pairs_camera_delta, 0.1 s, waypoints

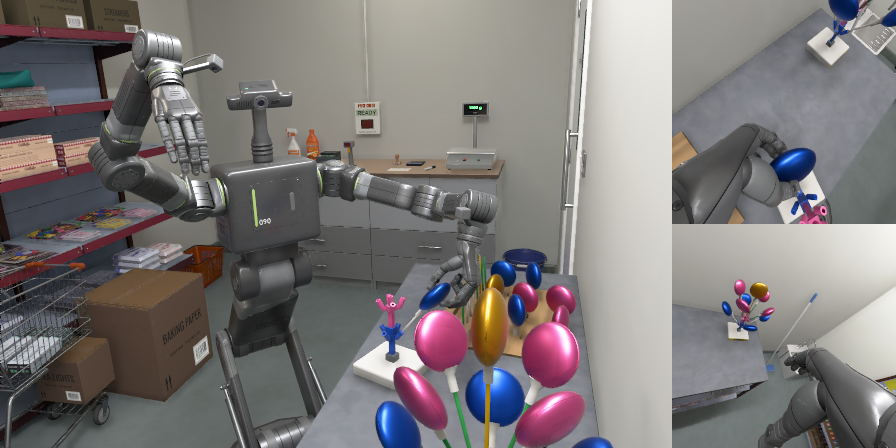R -256 -111 941, 6 96 28, 47 22 -85, 96, tips 15 -12 123, 21 106 124, 4 106 125, -13 107 122, -28 104 102. L 238 162 1212, -71 65 28, -53 -75 40, 31, tips 16 -23 125, 21 -71 125, 5 -68 125, -10 -40 66, -21 -39 60. Base. Camera 1547, -6 -96 -28

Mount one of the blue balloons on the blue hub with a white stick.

R: position x=+0 y=+0 z=+0 rotation rx=-0.2 ry=+0.0 rz=+0.0 | L: position x=+3 y=-4 z=-3 rotation rx=+0.4 ry=+0.1 rz=-0.4 grip=+2 thumb thumb_x=+0 thumb_y=+2 thumb_z=+0 index index_x=+0 index_y=-1 index_z=+1 middle middle_x=+1 middle_y=-1 middle_z=-1 ring ring_x=+0 ring_y=-1 ring_z=-1 little little_x=+0 little_y=+0 little_z=-1 | base forward=+0 left=+0 turn_left=+0.0
